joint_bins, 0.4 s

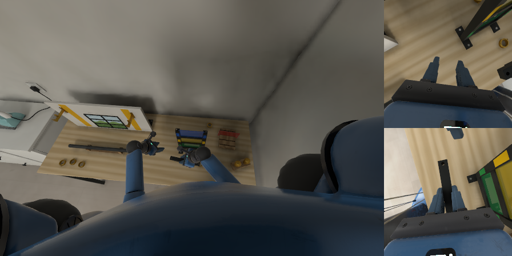R joints -30 -18 108 20 -66 138, 329 9 157, 19 47 -87, 93 -38 0, 22. L joints 4 -7 94 27 -72 116, 450 146 131, 29 -41 -87, -82 -57 0, 42. Torso joints 842. Base. Camera 94 -10 989, 47 -8 -88, -16 -99 0

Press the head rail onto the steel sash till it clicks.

163 148 163 141 59 103 1 128 128 128 128 128 128 114 128 128 128 128
